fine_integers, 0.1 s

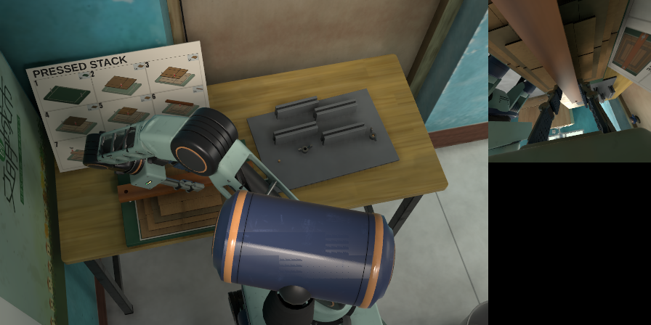R 394 225 839, 0 -67 -74, 100 0 0, 39. Camera -247 237 2163, 44 -10 -89, -21 -98 0
39364,22519,83940,17943,17932,-6908,3905

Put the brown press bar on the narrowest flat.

39351,22510,82582,17944,17933,-6913,2952
